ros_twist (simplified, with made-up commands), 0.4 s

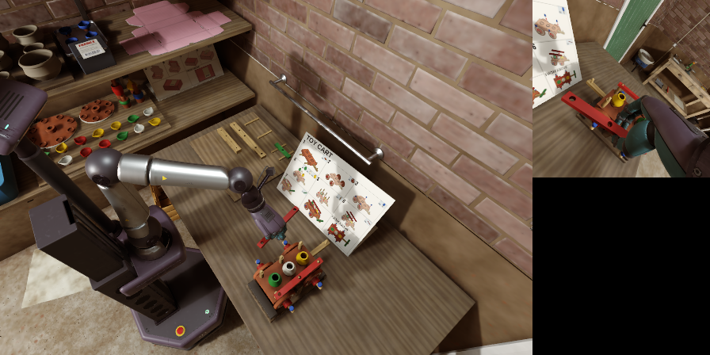R 418 -301 1017, 3 0 -100, 22 -98 1, 14, tips 15 31 124, 24 60 125, 6 59 125, -10 43 56, -22 42 51. Base. Camera 169 -610 1865, 34 48 -81, 81 -58 -1

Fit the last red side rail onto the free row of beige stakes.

twist: {linear: {x: -0.090, y: -0.139, z: -0.009}, angular: {x: 0.00, y: 0.00, z: -0.39}}
gripper: {position: 0.000}
thumb: {thumb_x: 0.000, thumb_y: 0.000, thumb_z: 0.000}
index: {index_x: 0.000, index_y: 0.000, index_z: 0.000}
middle: {middle_x: 0.000, middle_y: 0.000, middle_z: 0.000}
ring: {ring_x: 0.000, ring_y: 0.000, ring_z: 0.000}
little: {little_x: 0.000, little_y: 0.000, little_z: 0.000}
cmd_vel: {linear: {x: 0.000, y: 0.000}, angular: {z: 0.000}}
